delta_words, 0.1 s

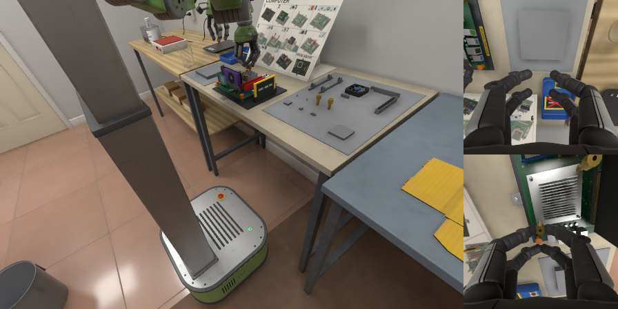R 29 323 945, 0 100 0, -91 -1 -42, 9, tips 18 -13 145, 18 12 146, -18 5 143, -18 -6 143. L -90 241 1114, 0 100 0, -56 0 83, 28, tips 18 22 146, 18 -22 147, -18 -23 147, -18 22 146. Base. Camera 1193, -9 66 74, 99 13 0

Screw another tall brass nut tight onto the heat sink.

R right 8 up 1 away 2 cw 28 close 9t501511496i500481491m500488495r500511495 L right 0 close 1i500501500m500500500r500500500 B500500500
